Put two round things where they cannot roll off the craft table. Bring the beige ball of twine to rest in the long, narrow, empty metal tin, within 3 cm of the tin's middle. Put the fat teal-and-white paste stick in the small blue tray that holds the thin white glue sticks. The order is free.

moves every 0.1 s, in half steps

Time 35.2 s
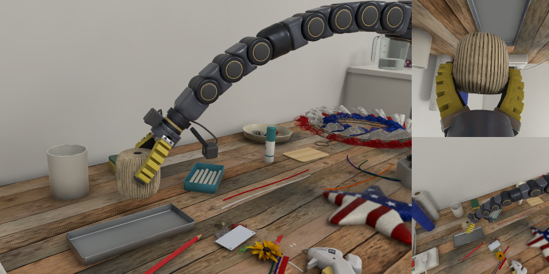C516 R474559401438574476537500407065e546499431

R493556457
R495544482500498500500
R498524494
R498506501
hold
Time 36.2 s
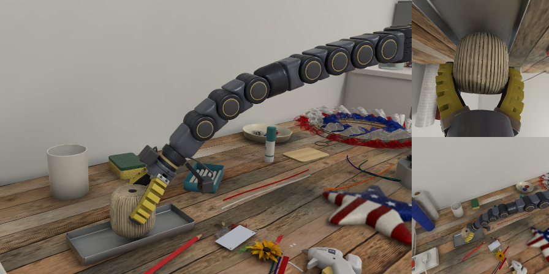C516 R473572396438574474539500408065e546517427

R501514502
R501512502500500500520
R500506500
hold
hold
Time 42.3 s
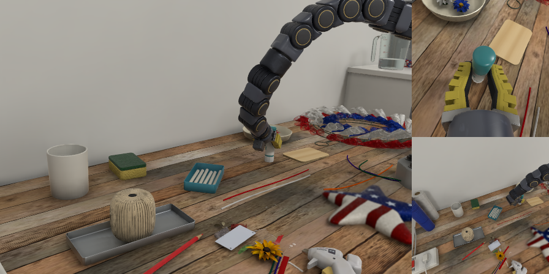C516 R544572496537553576590500457020e547503453

R500460500497498502500
R494444494484498506500
R489440491474498508500
R480444484468496509500
R474456479466494511500
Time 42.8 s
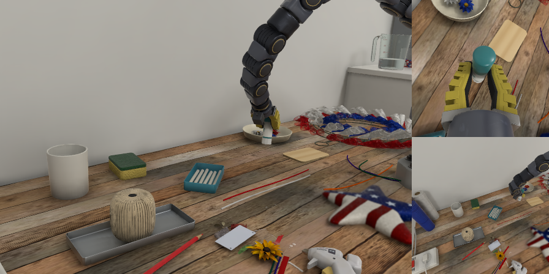C516 R542559494531567567591498459019e550485456

R468466473465494512500
R463476470465496512500
R461486466463496510500
R461492466465496512500
R458496466465496512500
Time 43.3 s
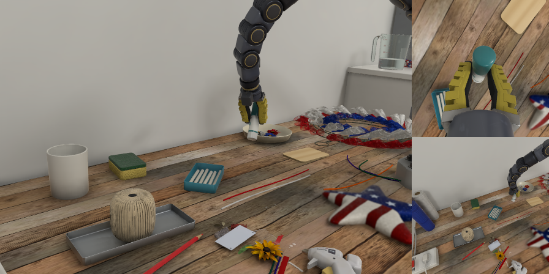C516 R531553484519590538594495465019e553472463

R457498464465496512500
R457500464465494512500
R458500466465494512500
R459500467465496512500
R459502465465496512500
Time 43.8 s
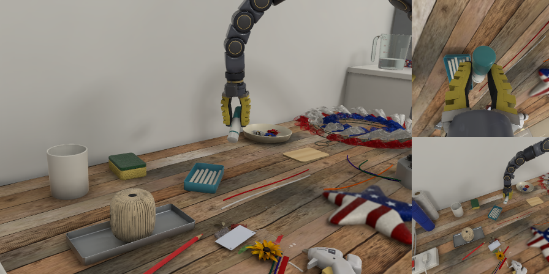C516 R519553475507600507596495472019e552472470

R459506465465496512500
R459510465465496512500
R463518467465496512500
R463522470465496512500e493548512
R468532473465496512500
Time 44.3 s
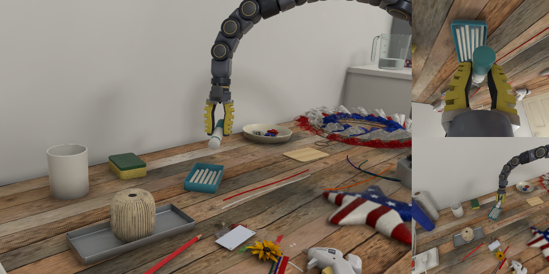C516 R508558465498596473597496477019e549481475

R470540477466496513500
R478546481467494512500
R483550485469496511500
R489552491477498508500
R491544494489498505500
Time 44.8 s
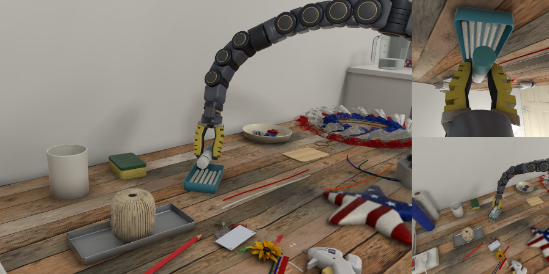C516 R503569461491586449598500481019e546498479

R496526498497500502500
hold
R500500500
hold
R499502498
R498510494
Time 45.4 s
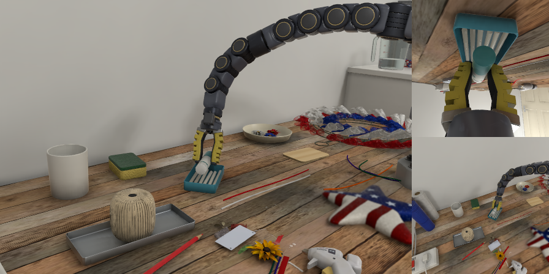C516 R503573461490585448598500482019e546502479

R499520488
R501522490
R502518496
R500510500
R500506500500500500514
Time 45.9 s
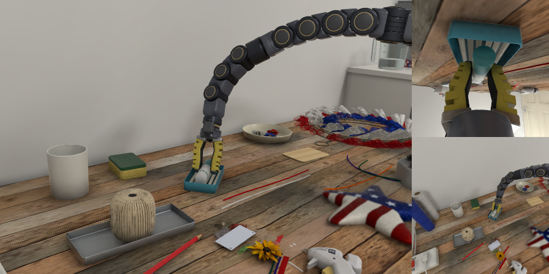C516 R503577459490585448598500481019e545506477

R500504500
hold
hold
hold
hold
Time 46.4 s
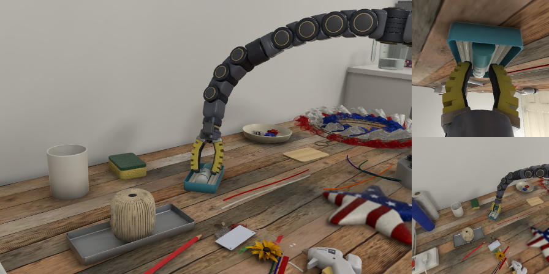C516 R503578459490585448598500481027e545506477

hold
hold
hold
R500482500
R500460500
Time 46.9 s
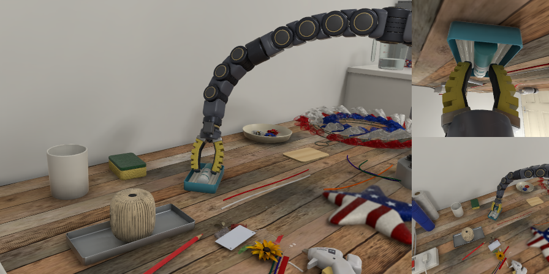C516 R503577459490585448598500481027e545505477

R499438498
R500424500499500498540
R500416500499500498540
R500422500500500500540
R499436498500500500540
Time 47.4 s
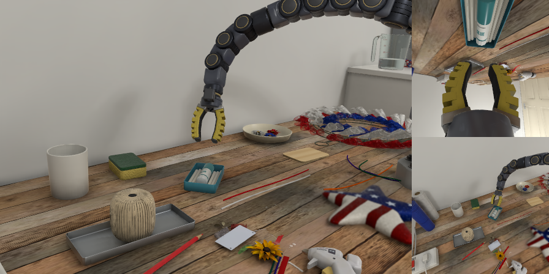C516 R503556459490585448598500481027e548488479

R500456500500500500540
R500476500500498500540
R500494500499498498534
hold
hold
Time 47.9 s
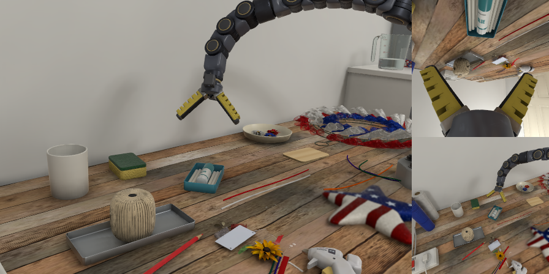C516 R503551459491585448598500482087e549484480

hold
hold
hold
hold
hold
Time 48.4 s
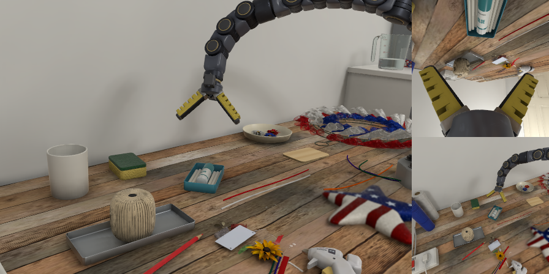C516 R503551459491585448598500482088e549485480

hold
hold
hold
hold
hold
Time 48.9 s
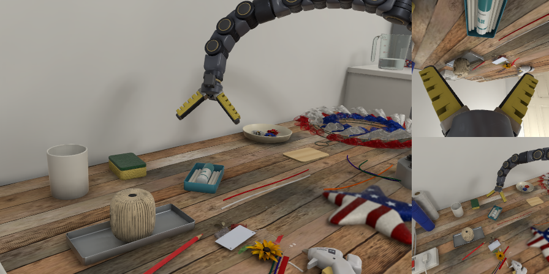C516 R503551459491585448598500482088e549485480

done
